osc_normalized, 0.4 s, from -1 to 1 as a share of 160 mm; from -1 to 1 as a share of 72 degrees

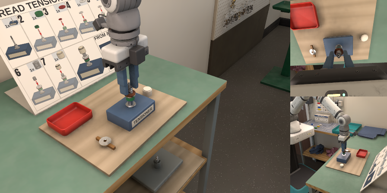R 700 1 103, -1 0 -100, 22 -98 0, 28. Camera 235 309 457, 65 -50 -57, -63 -78 -4

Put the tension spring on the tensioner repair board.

[0.001, 0.000, -0.021, 0.000, 0.000, 0.000, 0.57]
